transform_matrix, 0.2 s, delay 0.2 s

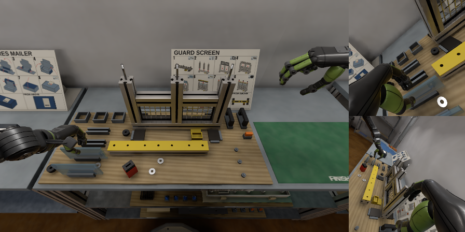R 464 -340 344, 12 32 -94, 33 88 34, 53, tips 15 13 124, 23 81 125, 6 80 125, -10 40 66, -21 39 60. L 406 351 106, 0 0 -100, -100 0 0, 21, tips 15 -29 125, 24 -65 126, 7 -65 125, -10 -40 66, -22 -39 59. Base. Head 0 49. Camera 100 0 626, 66 0 -75, 0 -100 0
right matrix: -0.937 0.328 0.121 0.464 0.350 0.880 0.320 -0.340 -0.001 0.342 -0.940 0.344; gripper: 0.053; thumb: 0.015 0.013 0.124; index: 0.023 0.081 0.125; middle: 0.006 0.080 0.125; ring: -0.010 0.040 0.066; little: -0.021 0.039 0.060
left matrix: -0.001 -1.000 0.003 0.406 -1.000 0.001 0.003 0.351 -0.003 -0.003 -1.000 0.106; gripper: 0.021; thumb: 0.015 -0.029 0.125; index: 0.024 -0.065 0.126; middle: 0.007 -0.065 0.125; ring: -0.010 -0.040 0.066; little: -0.022 -0.039 0.059
base: 0.000 0.000 0.000
head: 0.000 0.849

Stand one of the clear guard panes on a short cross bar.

right matrix: -0.937 0.328 0.121 0.464 0.350 0.880 0.321 -0.340 -0.001 0.343 -0.939 0.344; little: -0.021 0.040 0.059
left matrix: -0.001 -1.000 0.004 0.405 -1.000 0.001 0.004 0.351 -0.004 -0.004 -1.000 0.089; thumb: 0.015 -0.029 0.124; index: 0.024 -0.064 0.125; little: -0.021 -0.039 0.060
